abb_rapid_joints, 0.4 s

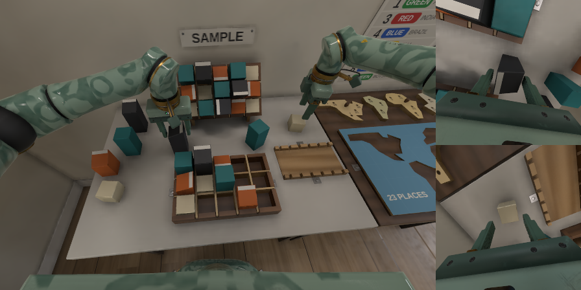R joints 100 37 -103 64 -112 92 -82, 620 -308 101, 1 0 -100, -99 16 -1, 61. L joints 83 29 -79 95 -144 115 33, 517 126 104, 1 1 -100, -13 99 1, 62. Torso joints 264. Base. Camera 170 -1 528, 57 0 -82, -1 -100 0
T_ROB_R: MoveAbsJ [99.5,37.0,-103.0,64.0,-112.4,91.9,-81.8], vmax, fine, tool0;
T_ROB_R: g_MoveTo 61.0;
T_ROB_L: MoveAbsJ [83.1,29.4,-78.6,94.9,-143.7,115.1,32.7], vmax, fine, tool0;
T_ROB_L: g_MoveTo 62.0;
Set_torso [264.1];
Set_base [0.0,0.0,0.0];

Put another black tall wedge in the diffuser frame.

T_ROB_L: MoveAbsJ [83.1,29.5,-78.5,95.0,-143.7,115.2,32.7], vmax, fine, tool0;
T_ROB_L: g_MoveTo 27.5;
Set_base [0.0,0.1,0.0];
